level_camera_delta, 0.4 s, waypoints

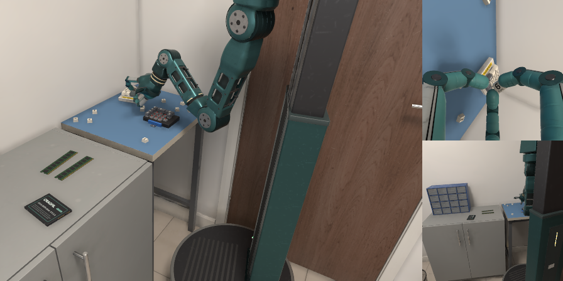R -260 539 1220, -66 52 54, -10 -78 62, 17, tips 0 -15 135, 16 9 136, -15 9 136. Base. Camera 632, 5 52 86, 100 -9 0

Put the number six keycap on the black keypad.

R524499493451529528485t500500500i497498498m504498498 B500500500
